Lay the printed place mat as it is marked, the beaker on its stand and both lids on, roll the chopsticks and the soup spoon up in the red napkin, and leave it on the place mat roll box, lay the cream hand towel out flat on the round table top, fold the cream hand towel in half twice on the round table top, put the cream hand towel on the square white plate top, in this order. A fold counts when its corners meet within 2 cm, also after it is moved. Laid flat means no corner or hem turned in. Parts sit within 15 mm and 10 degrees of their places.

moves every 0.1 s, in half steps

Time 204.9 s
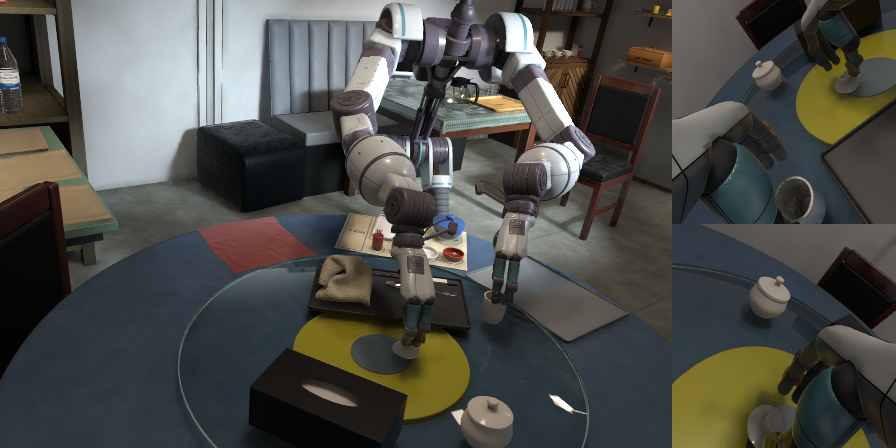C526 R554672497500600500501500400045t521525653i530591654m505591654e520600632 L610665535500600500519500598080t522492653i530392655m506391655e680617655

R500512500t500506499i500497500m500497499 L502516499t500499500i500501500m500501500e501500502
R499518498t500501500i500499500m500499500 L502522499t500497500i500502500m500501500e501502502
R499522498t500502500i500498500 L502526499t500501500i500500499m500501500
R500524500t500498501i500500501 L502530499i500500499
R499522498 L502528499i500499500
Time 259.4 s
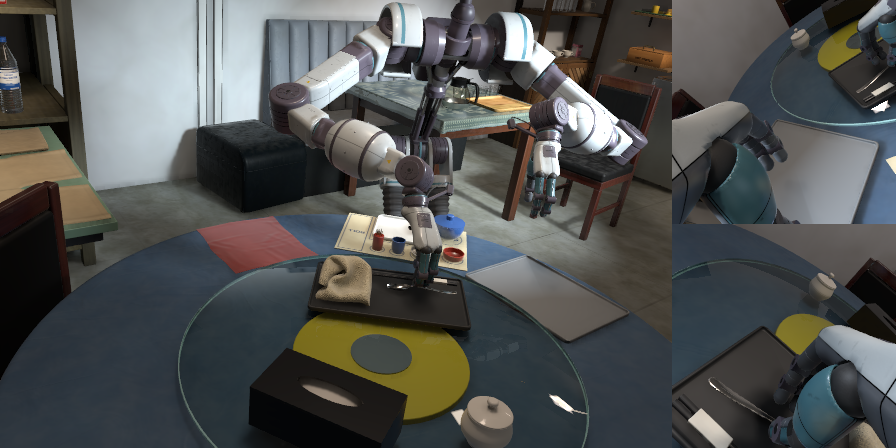C526 R568675557500600500512500401020t521538654i530579655m505579655e476605657 L650644616500600500504500600077t521491653i530394655m506394655e744620704

R498504501500508500500
R499502503500508500500
R499504503500508500500
R501508502500508500500
R500510500
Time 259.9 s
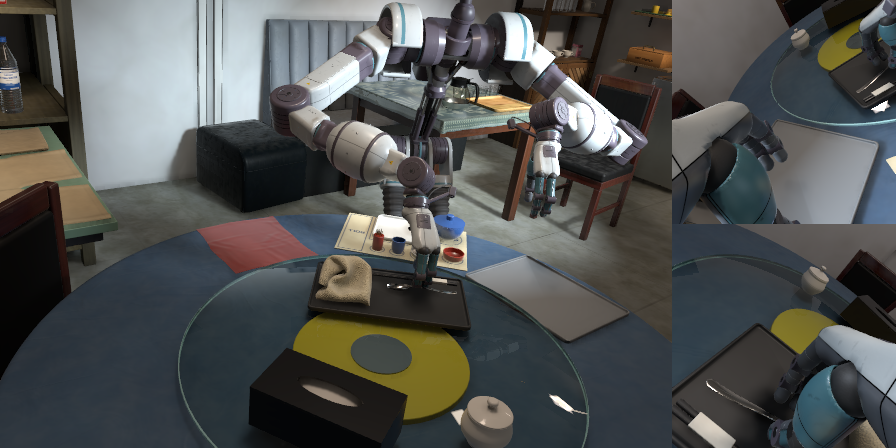C526 R567676558501600500506500400022t521537654i530579655m505580655e477606658 L650644616500600500504500600077t521491653i530394655m506394655e744620704

R500514500
R498516501498502501500
R498516501e502502499
R500516500
R499514498500500500500
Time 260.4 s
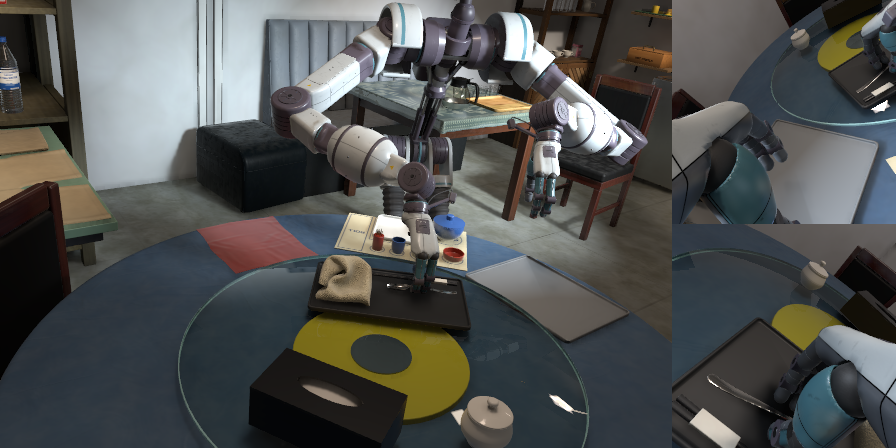C526 R567680558500600499504499400022t521537654i530579655m505580655e477608657 L650644616500600500504500600077t521491653i530394655m506394655e744620704

R500516500
R500510500
hold
hold
Rt501500500
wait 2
R500506500t501505500i500496500m500496500
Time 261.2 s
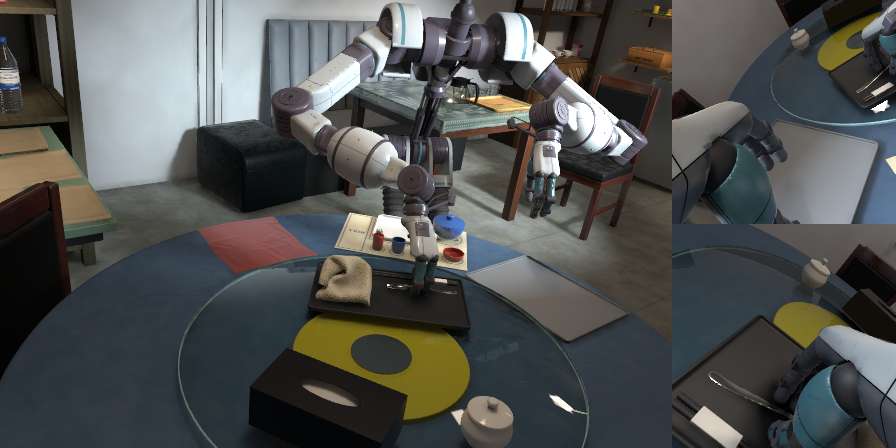C526 R567682558500600500504500400022t521537653i530579655m505580655e478608657 L650644616500600500504500600077t521491653i530394655m506394655e744620704

Rt501506500i500494500m500495500
Ri500494500m500495500
Rt500507500i500494500m500495500
Rt500506500i500494500m500495500
Rt500507500i500494500m500495500
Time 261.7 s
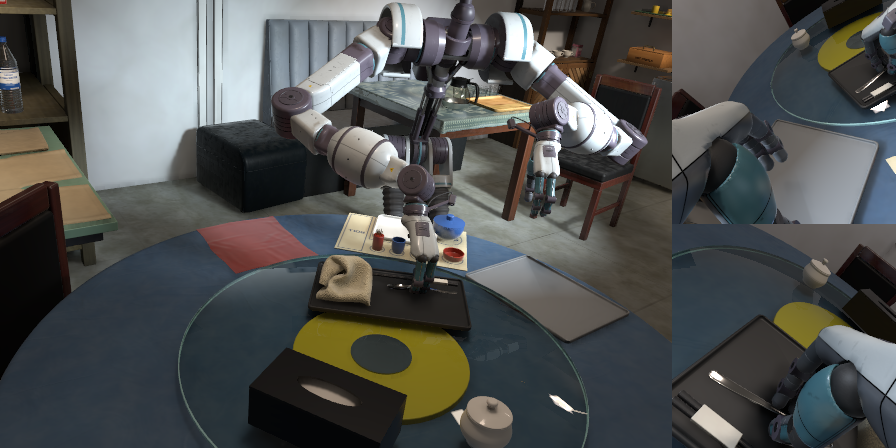C526 R567682558500600500504500400010t521541654i530572655m505573655e478608657 L650644616500600500504500600077t521491653i530394655m506394655e744620704

Rt500508499i500494500m500494500
Rt500503499i500498499m500494500
Rt500506498i500496498m500499499
Rt501511496i499493497m501500498
R500508500t501515495i499491497m501499498
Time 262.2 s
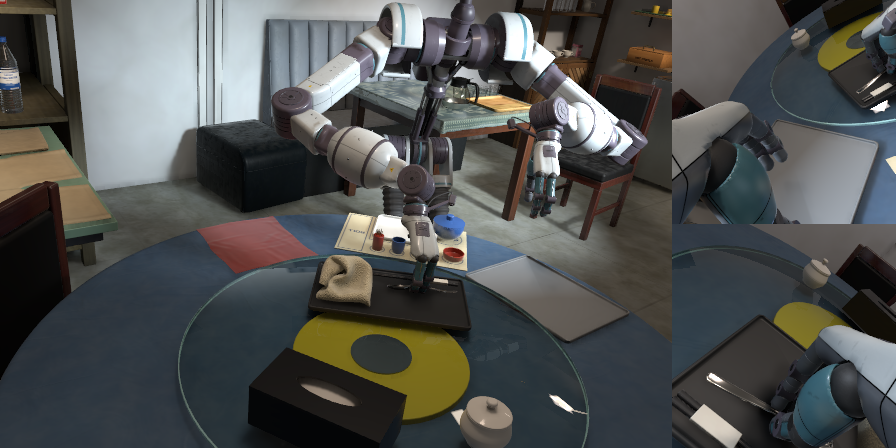C526 R567682558500600500504500400003t521544654i530568655m506568654e478608657 L650644616500600500504500600077t521491653i530394655m506394655e744620704

Rt501515496i499491497m500497499
Rm500496498
Ri500491497
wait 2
R499504498
R499502498
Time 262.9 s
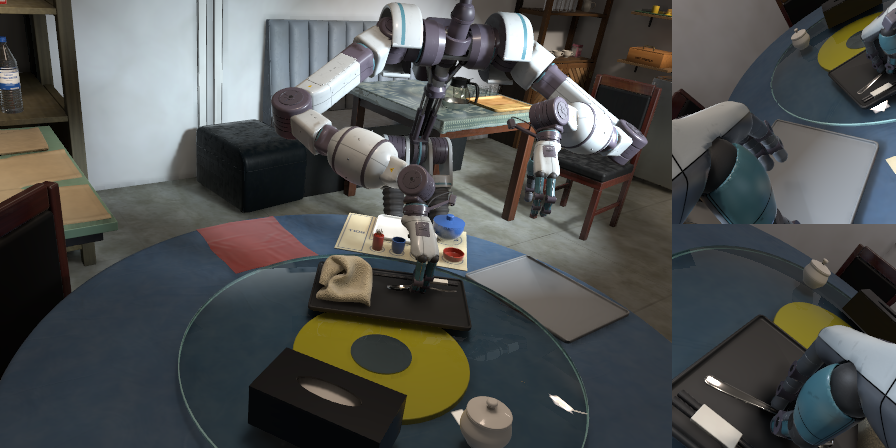C526 R567682558500600500504500400002t521546654i530567655m506569654e478608657 L650644616500600500504500600077t521491653i530394655m506394655e744620704

R499498498
R500492500
R500488500
R500484500
R500486500
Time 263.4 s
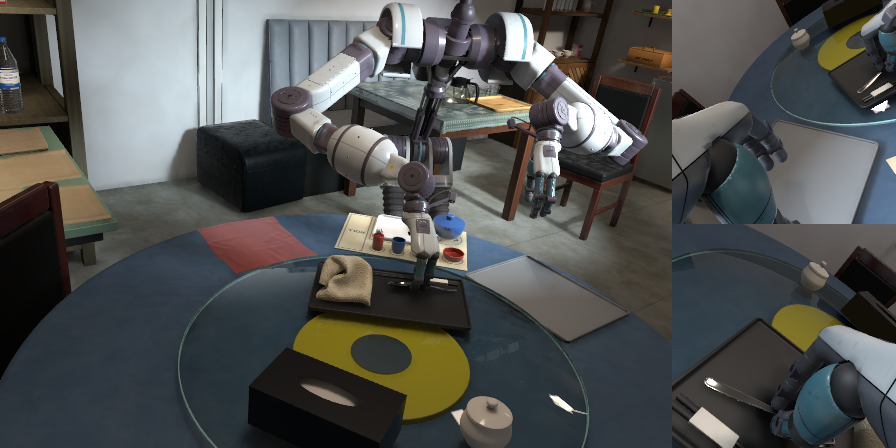C526 R567679558500600499504499400001t521546654i530568655m506569654e477608657 L650644616500600500504500600077t521491653i530394655m506394655e744620704

R500486500
R500488500
R500486500
R500488500
R500488500
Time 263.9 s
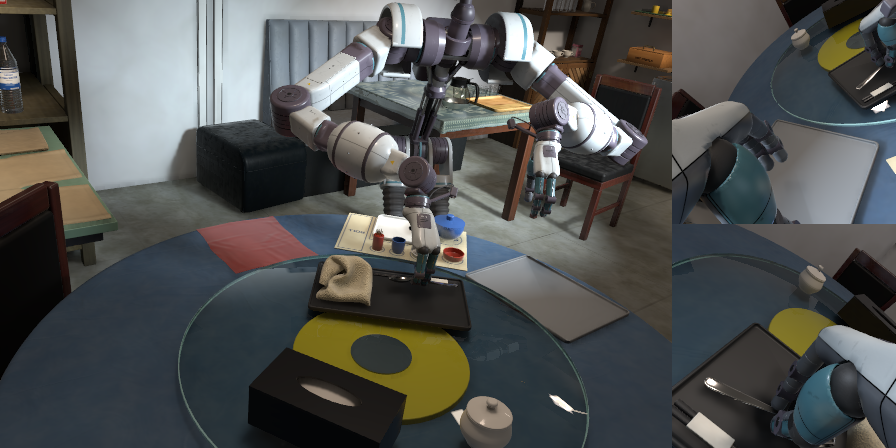C526 R567676558500600499504499400001t521546654i530568655m506569654e477606657 L650644616500600500504500600077t521491653i530394655m506394655e744620704

R500490500
R500492500
Rt503514496i500490496
hold
hold
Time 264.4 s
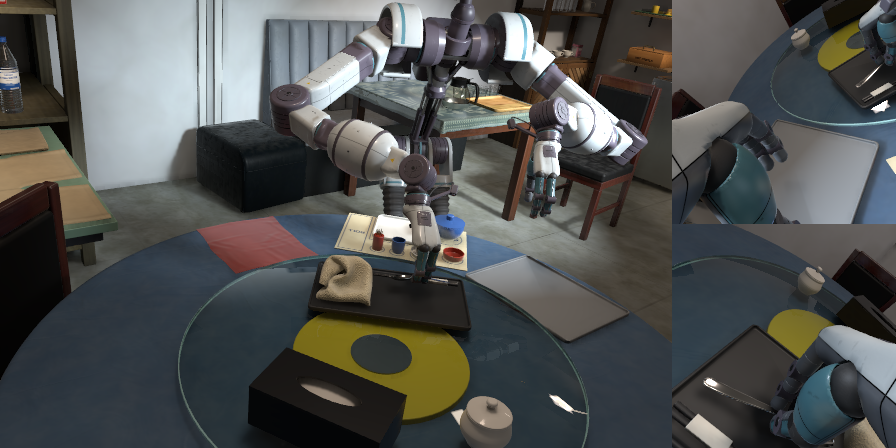C526 R567675558500600499504499400001t521545654i531567655m506569654e476606657 L650644616500600500504500600077t521491653i530394655m506394655e744620704

R499496506
R497488509
R492480517e484484505
R489472524
R487466528
